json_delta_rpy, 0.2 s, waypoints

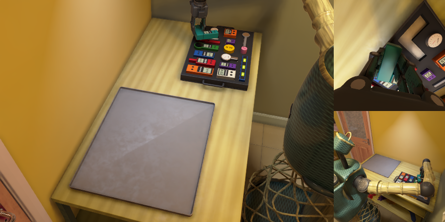R 744 -537 920, 1 1 -100, -84 -54 -1, 36. Base. Camera 326 936 1899, 26 -63 -73, -93 -38 0

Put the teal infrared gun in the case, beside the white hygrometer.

{"arm": {"position": {"x": 0.6, "y": -38.7, "z": -2.3}, "rotation": {"roll": -0.5, "pitch": 0.3, "yaw": -11.5}, "grip": 0.27}}
